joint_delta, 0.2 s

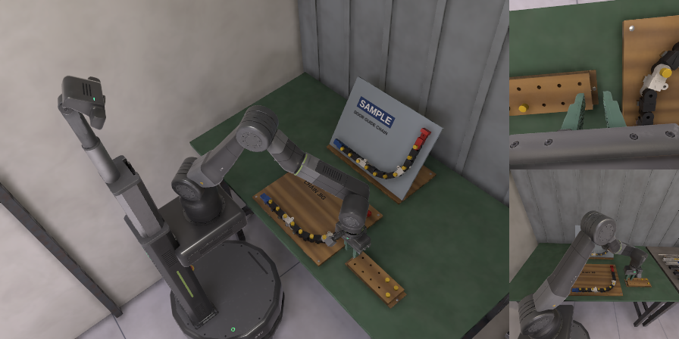R joints 56 50 69 0 61 124, 331 -526 71, 0 1 -100, 0 100 1, 26. Torso joints 481. Base. Camera -204 -1047 1393, 29 59 -76, 80 -59 -15

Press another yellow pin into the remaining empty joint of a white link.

R523572352499573478500 B500500500
